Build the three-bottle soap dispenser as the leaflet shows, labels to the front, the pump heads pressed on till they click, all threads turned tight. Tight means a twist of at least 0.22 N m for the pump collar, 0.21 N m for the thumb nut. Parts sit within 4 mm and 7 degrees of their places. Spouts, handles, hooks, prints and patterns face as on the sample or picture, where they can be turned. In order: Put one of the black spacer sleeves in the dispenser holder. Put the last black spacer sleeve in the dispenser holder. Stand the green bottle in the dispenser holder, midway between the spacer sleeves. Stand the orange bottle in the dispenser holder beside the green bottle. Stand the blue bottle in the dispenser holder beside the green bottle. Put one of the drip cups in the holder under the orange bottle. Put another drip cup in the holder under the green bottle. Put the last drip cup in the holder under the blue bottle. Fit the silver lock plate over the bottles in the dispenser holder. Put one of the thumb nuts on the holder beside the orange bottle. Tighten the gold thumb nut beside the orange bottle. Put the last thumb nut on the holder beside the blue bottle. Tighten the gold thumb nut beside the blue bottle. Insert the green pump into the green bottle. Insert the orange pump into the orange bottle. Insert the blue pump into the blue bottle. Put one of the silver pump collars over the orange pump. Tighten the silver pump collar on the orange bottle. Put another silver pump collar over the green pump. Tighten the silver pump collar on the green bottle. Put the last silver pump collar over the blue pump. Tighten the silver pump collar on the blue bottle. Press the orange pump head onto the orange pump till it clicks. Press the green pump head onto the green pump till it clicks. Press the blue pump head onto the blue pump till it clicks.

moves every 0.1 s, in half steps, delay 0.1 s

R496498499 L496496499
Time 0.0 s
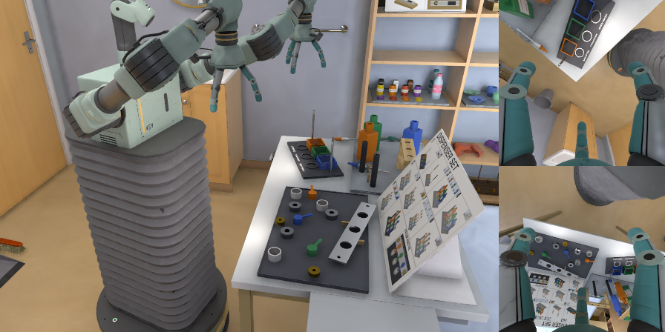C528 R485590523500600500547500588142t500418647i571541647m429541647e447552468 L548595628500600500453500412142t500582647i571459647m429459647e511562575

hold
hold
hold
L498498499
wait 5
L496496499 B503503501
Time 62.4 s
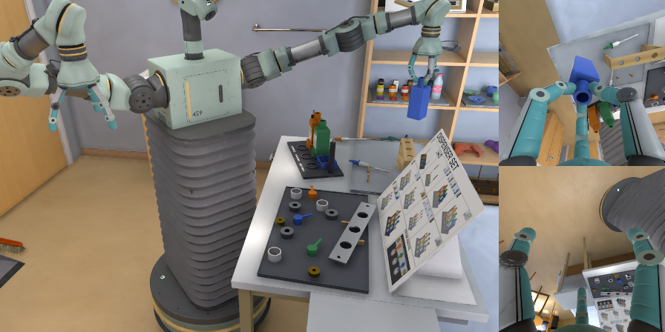C528 R399590488500600500585500553142t500418647i571541647m429541647e343567510 L653603603500600500503500400021t500520646i516491646m485491647e587567614

Le497506488
hold
hold
hold
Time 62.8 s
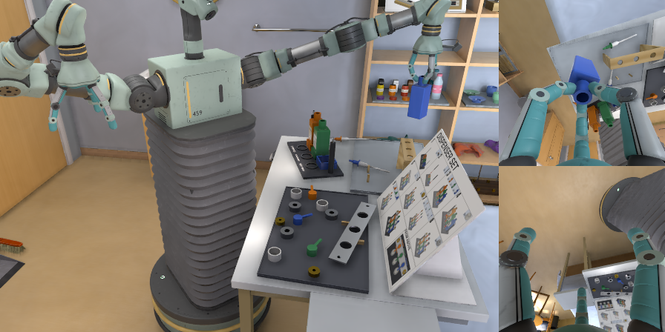C528 R399590488500600500585500553142t500418647i571541647m429541647e343567510 L653603604500600500503500400021t500520646i516491646m485491647e587567613

hold
hold
Li482513489m520515487
Le501504513 B500498502
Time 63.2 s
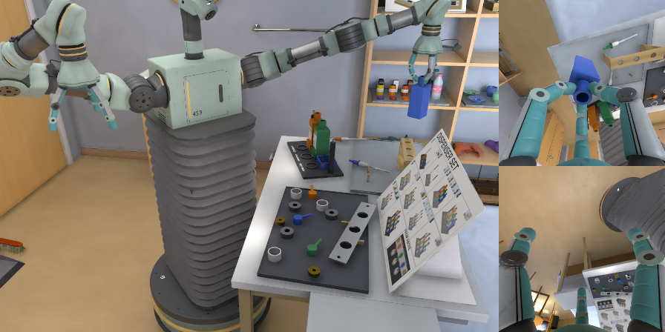C528 R399590488500600500585500553142t500418647i571541647m429541647e343567510 L653603604500600500503500400021t500520646i516491646m485491647e587567613

Le502506514 B501491509
Le502506511 B502481519
Le498502499 B503471530
Le498502496 B504461539
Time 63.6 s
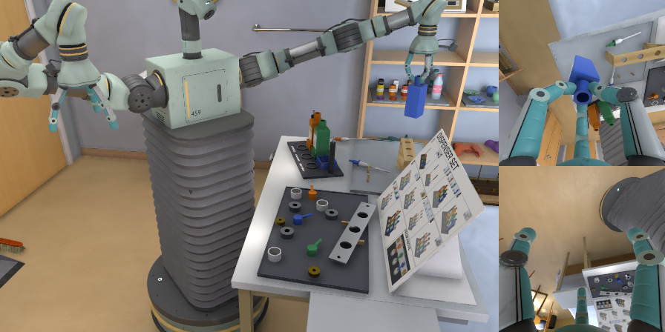C528 R400589482499600500582501557142t500418647i571541647m429541647e342567501 L648604610500600500508500400021t500520646i516491646m485491647e581568618

Le498502496 B506452548
Le498502496 B508445555
Le498502496 B509439562
Le498502496 B510435567
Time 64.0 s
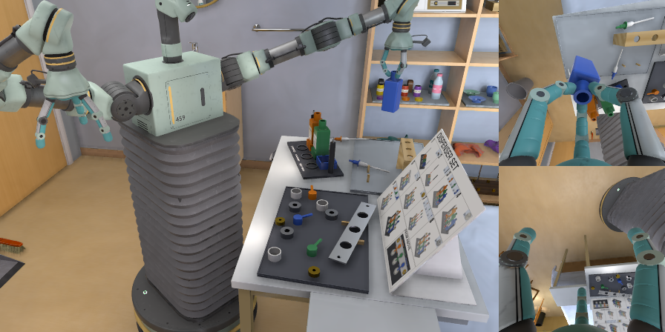C528 R401590461500600500572500569142t500418647i571541647m429541647e342567471 L627603625500600500523500403021t500520646i516491646m485491647e561568623

Le498500496 B510431571
Le498500496 B511429572
Le498500496 B511428573
Le498500496 B511430572
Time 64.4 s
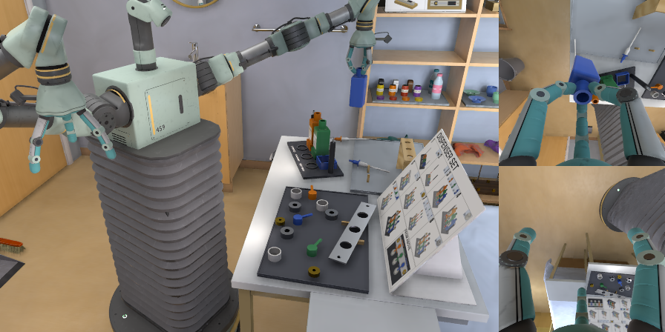C528 R410590434500600500557500582142t500418647i571541647m429541647e350567432 L597603641500600500543500410021t500520646i516491646m485491647e533568625

Le498502499 B510433569
Le498502499 B509437565
Le498502499 B508442559
Li483514489e500502497 B507449552
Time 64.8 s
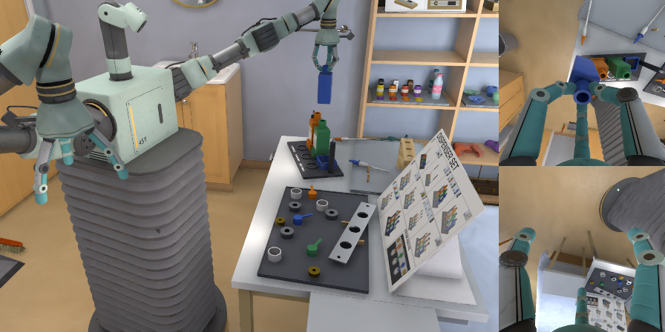C528 R423590411500600500540500592142t500418647i571541647m429541647e364567398 L568603649500600500559500419021t500520646i516491646m485491646e507568623

Le500500493 B506457544
Le502502494 B504466535
Le499498494 B502475525
L497500505e498502496 B501485515
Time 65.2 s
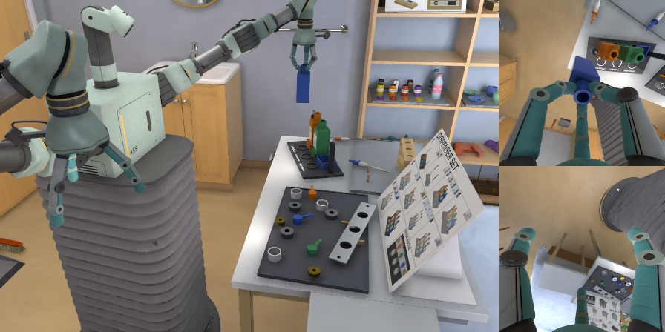C528 R432590399500600500530500595142t500418647i571541647m429541647e375567381 L551603651500600500567500426021t500520646i516491646m485491646e493568619

Le498500496
hold
hold
hold
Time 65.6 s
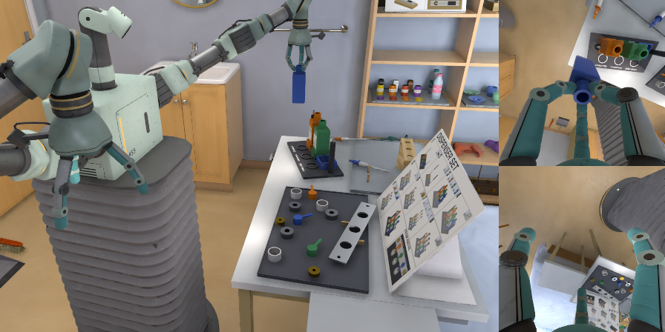C528 R433590399500600500529500596142t500418647i571541647m429541647e376567379 L549603653500600500568500427021t500520646i516492646m485491646e492568619

hold
hold
Li483513489m519515487
hold
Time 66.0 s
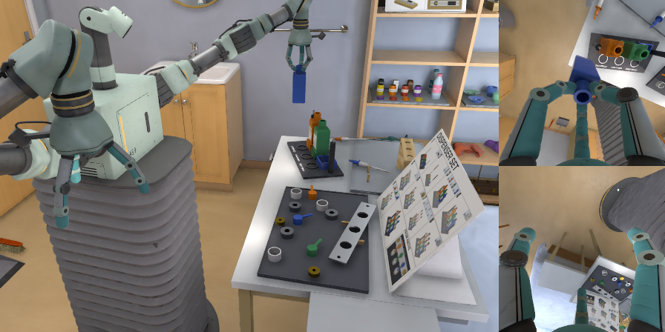C528 R433590399500600500529500596142t500418647i571541647m429541647e376567379 L549603652500600500568500427021t500520646i516492646m485491646e492568619

hold
L495490494500490500500
L493484485500480500500
L492482467500472500500
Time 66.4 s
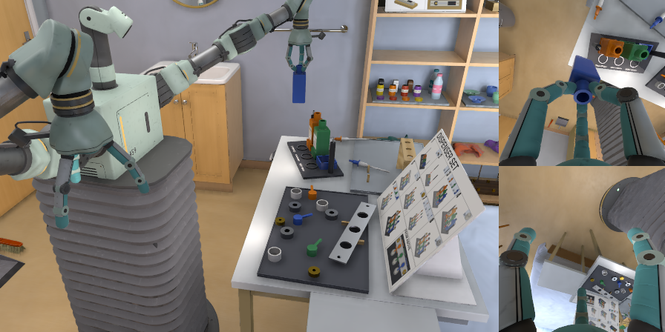C528 R433590399500600500529500596142t500418647i571541647m429541647e376567379 L549602652500600500571500430021t500520646i516492646m485492646e491567619

L489484450500472500500e455508556
L487490439500472500500e458508551
L485490435500472500500e467504536
L486492416498466499500e476502527
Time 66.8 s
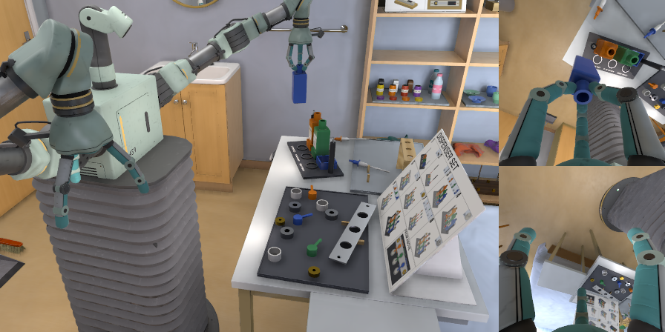C528 R433590399500600500529500596142t500418647i571541647m429541647e376567379 L548601643500600501582500442021t500520646i516492646m485492646e484569628

L486490392498456499500e482498519
L493490369498446499500e496492502
L504490360500436500500e512486479
L523490361500430500500e535478451
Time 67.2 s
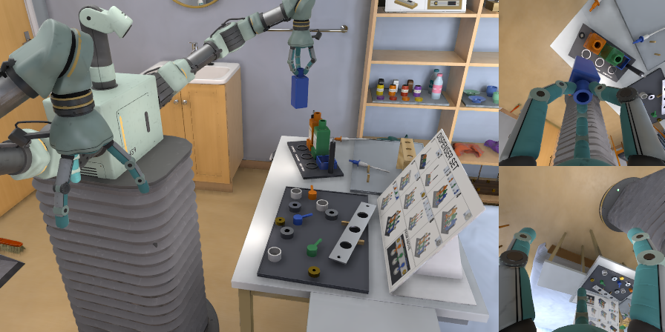C528 R433590399500600500529500596142t500418647i571541647m429541647e376567379 L547600624500600501595500467021t500520646i516492646m485492646e482568630

L542490365499426502500e554478425
L560494375497422500500e569486407
L572500386498418499500
L572524404498412499500m518516487
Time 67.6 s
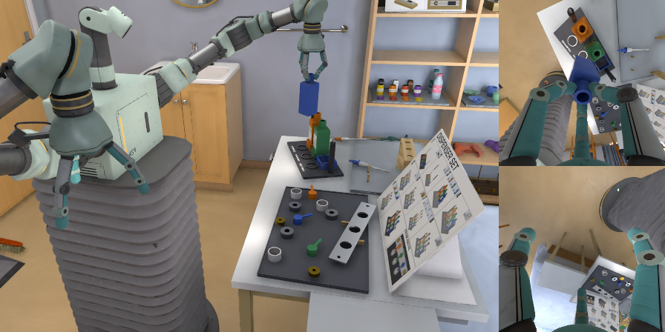C528 R433590399500600500529500596142t500418647i571541647m429541647e376567379 L556600602500600500599500511021t500520646i516492646m485492646e492565617

L565554419501406498500
L550588437500406500500
L537612455501412498500
L523626472498424499500
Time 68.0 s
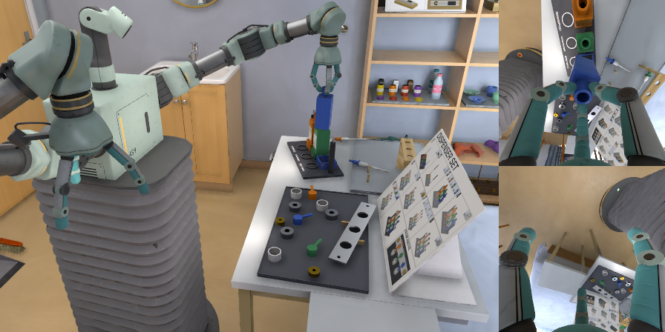C528 R433590398500600500529500596142t500418647i571541647m429541647e376567379 L567613590499600501580500560021t500520646i516492646m484492646e501574606

L513630485500434497500
L506612492498446499500
L501586496500462500500
L498550499500476500500
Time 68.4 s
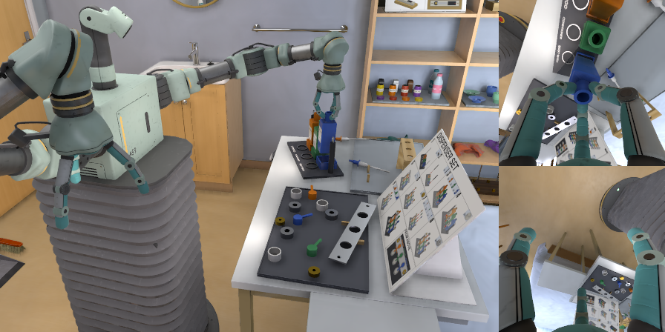C528 R433590399500600500529500596142t500418647i571541647m429541647e376567379 L569633588499600500556500583021t500520646i516492646m484492646e503588609

hold
hold
hold
hold
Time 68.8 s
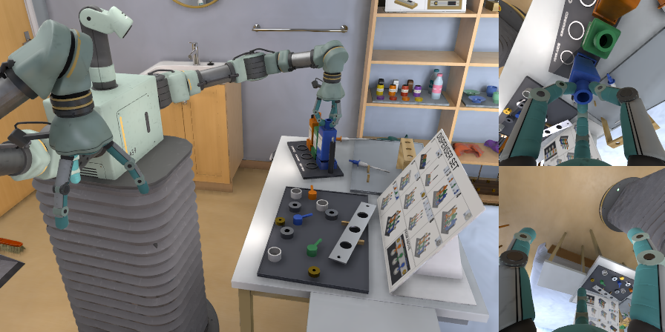C528 R433590399500600500529500596142t500418647i571541647m429541647e376567379 L569636588499600501552500586021t500520646i516492646m484492646e503590609

hold
L498496499500502497500
L500498500501504496500
L500502500502506494500
L499506502
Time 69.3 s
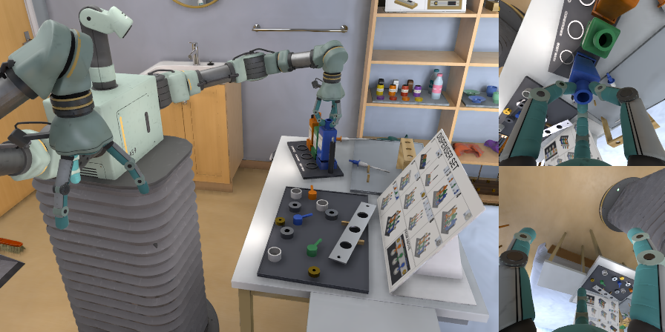C528 R433590399500600500529500596142t500418647i571541647m429541647e376567379 L569636588501600501553499585021t500520646i516492646m484492646e503590610

L499510502
L497510500
L497510500t499481491i484513490m519514488
L497510500
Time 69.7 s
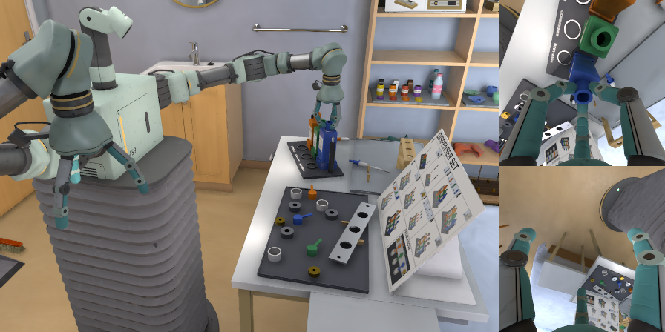C528 R433590399500600500529500596142t500418647i571541647m429541647e376567379 L570639588502600501554498584021t500520646i516492646m484492646e502592611

L496510502
L496510502
L497510500
L497510500
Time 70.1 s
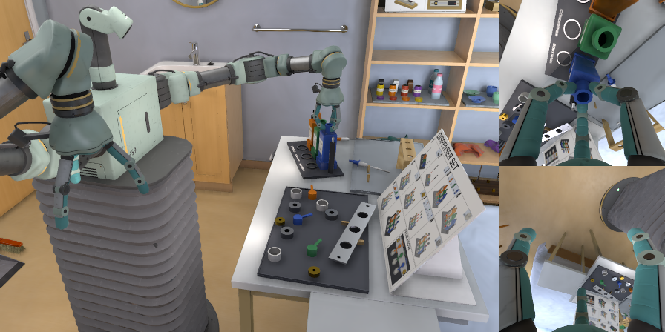C528 R433590399500600500529500596142t500418647i571541647m429541647e376567379 L569641588502600501554498584021t500520647i516492646m484492646e502594611

L497510500
L497510500
L497510500
L497506500
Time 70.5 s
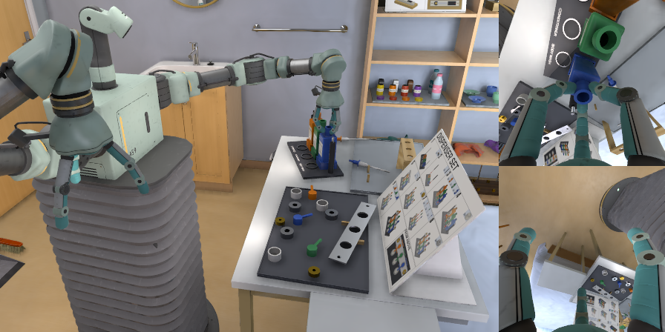C528 R433590399500600500529500596142t500418647i571541647m429541647e376567379 L570644588502600501554498584021t500520647i516492646m484492646e502595611

hold
hold
Lt499481491i485512491m518513489
L497498500t500491496i493506496m509507495
Lt500501500i500500501m500501500
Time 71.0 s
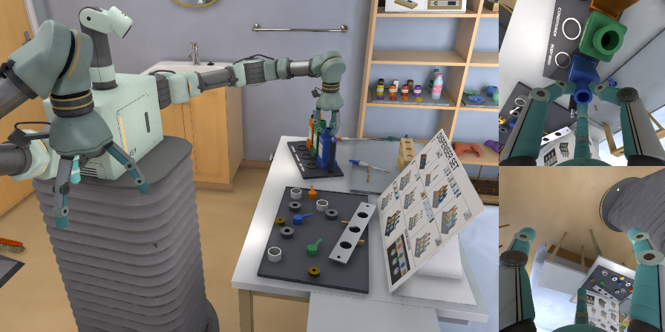C528 R433590399500600500529500596142t500418647i571541647m429541647e376567379 L570645588502600501554498584021t500520647i516492646m485492646e502595611

Lt500502500i501499500m499499500
Lt500502500i502499500m497499500
L497498500500498500500t500503499i503498499m497498499
L497496500t500504500i504497500m494496500
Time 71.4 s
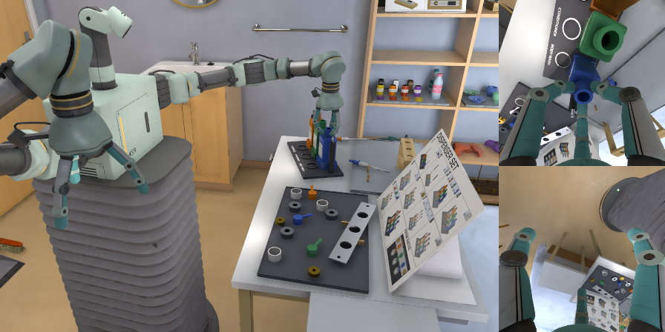C528 R433590399500600500529500596142t500418647i571541647m429541647e376567379 L570645588502600501554498584027t500524647i518490646m482491646e502595611

L497480500500500500500t500503500i504497500
L495460497t500501500
L479442475499494494500m499499500
L461442448500486490500t500499500
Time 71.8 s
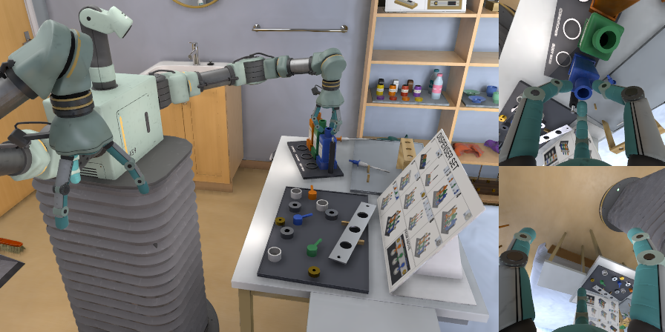C528 R433590399500600500529500596142t500418647i571541647m429541647e376567379 L569640587503600501553498585036t500527647i522488646m477487647e502593611

L442470419500482490500
L429506403500484490500t500504500i504497501m496497500
L425540395500486493500t500506500i505497501m495497500
L424556394499490494500
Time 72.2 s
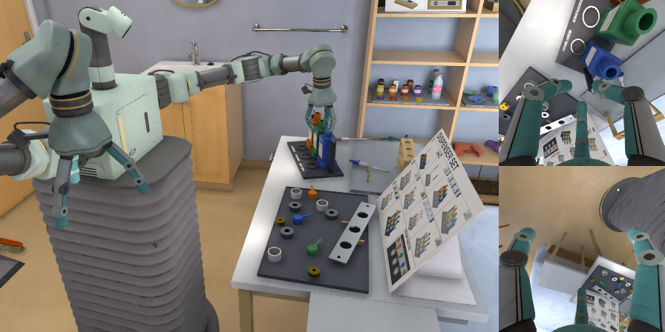C528 R433590398500600500529500596142t500418647i571541647m429541647e376567379 L559639572509600502545494589042t500529647i525486647m475485647e500595615

L426566393498492496500i503498500e513564475
L427568396498492496500
L427572399498490496500
L431576401499490494500
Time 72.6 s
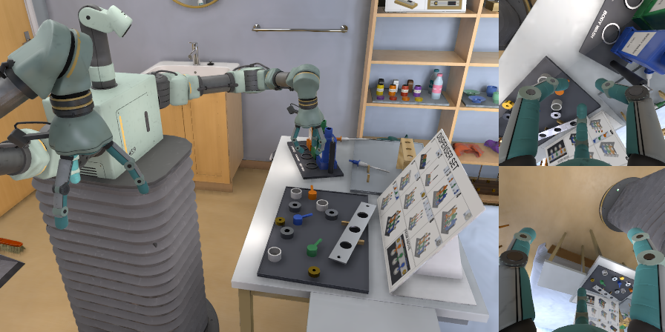C528 R433590398500600500529500596142t500418647i571541647m429541647e376567379 L547650554512599503540493591047t500532647i528484647m473484647e502606611

L433580405499490494500e517552453
L438582411500488493500e517542453
L452574433499488494500e514528460
L467558457499488494500
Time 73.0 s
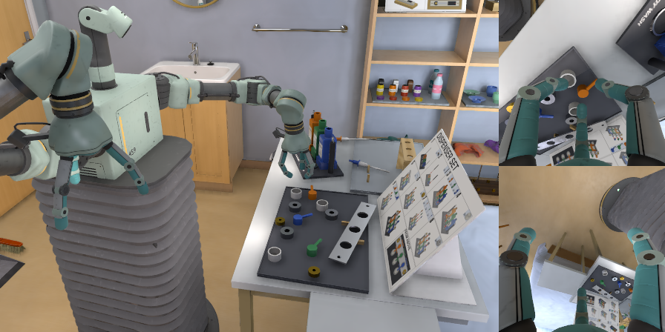C528 R433590398500600500529500596142t500418647i571541647m429541647e376567379 L537664539515599504534491594048t500532647i528484647m473484647e505613603

L484534481498492496500
hold
hold
L499498502
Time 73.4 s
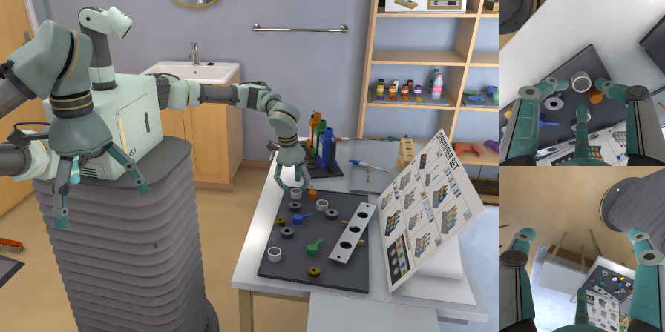C528 R433590398500600500529500596142t500418647i571541647m429541647e376567379 L535669536517598504530491595048t500532647i528484647m473484647e505615602

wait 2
L498512503
L499524504t500496500i496502500m504502500
L501536506t500495500i495503500m505503500
L504536505t500495500
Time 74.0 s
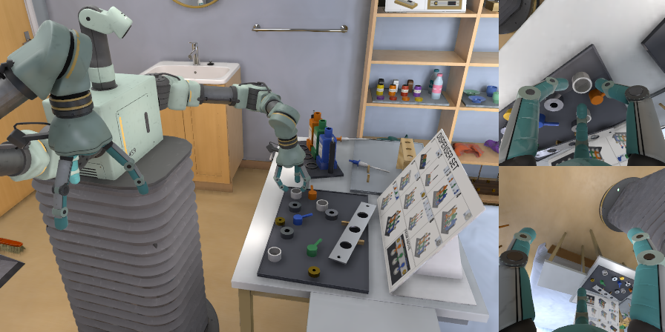C528 R433590398500600500529500596142t500418647i571541647m429541647e376567379 L535671536517599503530492595044t500530647i526485647m474485647e505618602

L503526502t500495500i495503500m505503500
Lt500495500i495503500m505503500
L499502502t500495500i495503500m505503500
Lt500499499i499501499m502501499
